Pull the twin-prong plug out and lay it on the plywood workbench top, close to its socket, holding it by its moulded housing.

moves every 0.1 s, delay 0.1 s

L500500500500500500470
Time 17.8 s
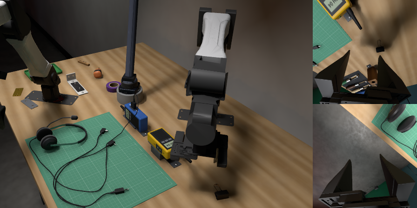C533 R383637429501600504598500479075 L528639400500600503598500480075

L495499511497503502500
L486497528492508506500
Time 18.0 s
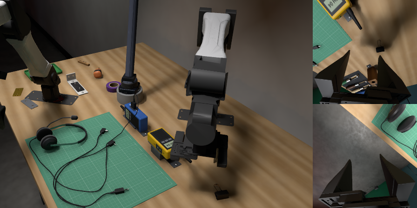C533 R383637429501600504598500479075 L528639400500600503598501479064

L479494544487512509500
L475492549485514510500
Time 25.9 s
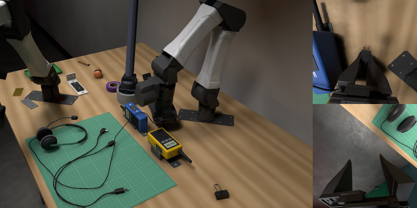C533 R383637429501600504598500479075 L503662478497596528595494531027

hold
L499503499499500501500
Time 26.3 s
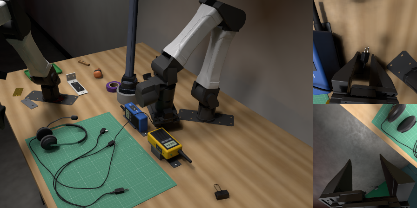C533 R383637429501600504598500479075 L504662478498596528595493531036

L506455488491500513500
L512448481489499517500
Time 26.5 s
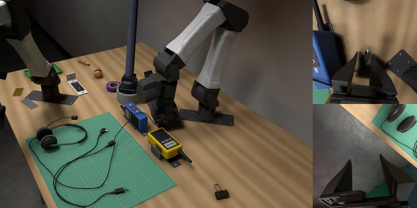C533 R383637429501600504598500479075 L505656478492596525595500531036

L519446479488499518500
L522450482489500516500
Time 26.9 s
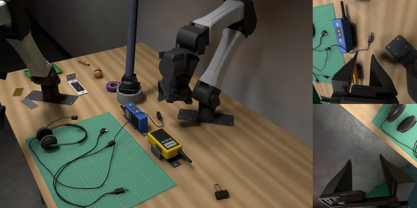C533 R383637429501600504598500479075 L510638470472595510592524530036

L503496501
hold
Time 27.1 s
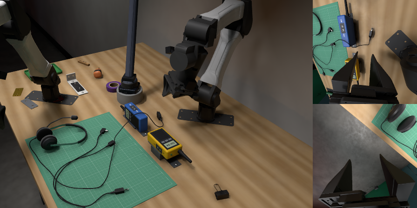C533 R383637429501600504598500479075 L512635469469595508592528529036

hold
hold
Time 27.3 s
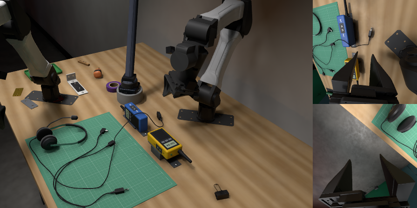C533 R383637429501600504598500479075 L512635469469595508592528529036

hold
hold
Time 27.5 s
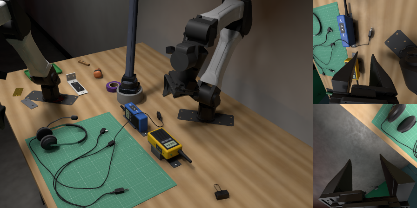C533 R383637429501600504598500479075 L512635469469595508592528529036

hold
hold
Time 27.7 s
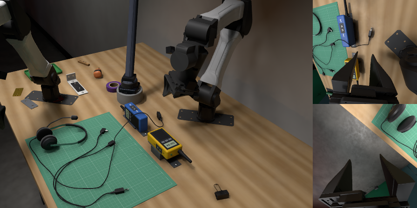C533 R383637429501600504598500479075 L512635469469595508592528529036

hold
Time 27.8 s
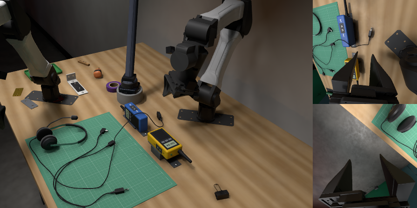C533 R383637429501600504598500479075 L512635469469595508592528529036

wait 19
L500498501
done
